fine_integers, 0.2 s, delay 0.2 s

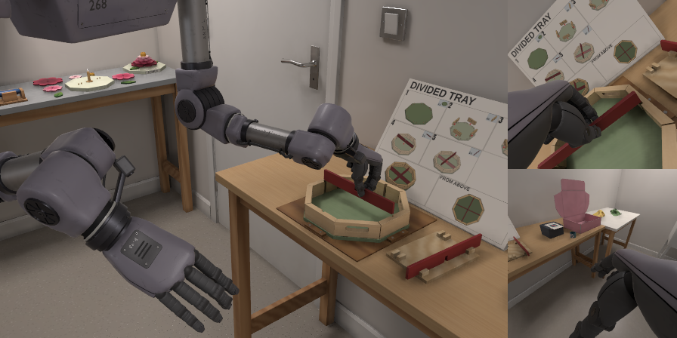R 379 -203 180, 0 50 -86, 100 0 0, 96, tips 15 -12 123, 26 105 124, 5 106 125, -16 106 122, -40 102 103. L 408 359 77, -2 8 -100, -36 -93 -6, 1, tips 14 -40 124, 21 -56 125, 5 -56 125, -12 -42 56, -28 -40 51. Base. Camera 754 -594 610, -51 74 -43, 83 56 -1
37916,-20303,18044,-19247,-19201,-5164,9600,1501,-1207,12306,2592,10546,12443,500,10635,12531,-1610,10621,12173,-3973,10204,10318,40777,35867,7741,-30179,5654,530,81,1443,-3985,12420,2120,-5578,12511,500,-5555,12513,-1174,-4248,5580,-2780,-4041,5058,0,0,0

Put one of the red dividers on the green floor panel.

37918,-20304,18047,-19248,-19203,-5164,9600,1499,-1201,12307,2591,10539,12445,500,10631,12533,-1610,10615,12175,-3972,10200,10320,40765,35816,7447,-30182,5655,528,0,1657,-5686,11738,2009,-4698,12226,500,-4697,12125,-1163,-4252,5571,-2739,-3966,5110,-9,3,0
